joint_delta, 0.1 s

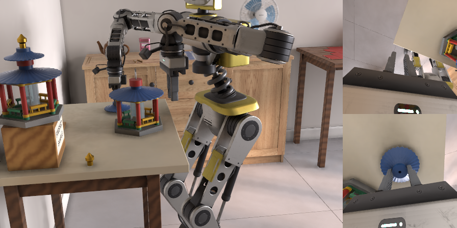R joints 98 69 -122 131 -104 70 -91, 311 -260 839, 0 0 -100, -42 -91 0, 39. L joints 110 79 -94 128 102 -100 39, 321 310 1013, 0 0 -100, -18 -98 0, 22. Torso joints 390. Base. Camera 825 1357 1358, -41 -85 -33, -90 44 -2

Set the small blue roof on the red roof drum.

R543508537524559552499490 L500500500500500500500500 B500500500
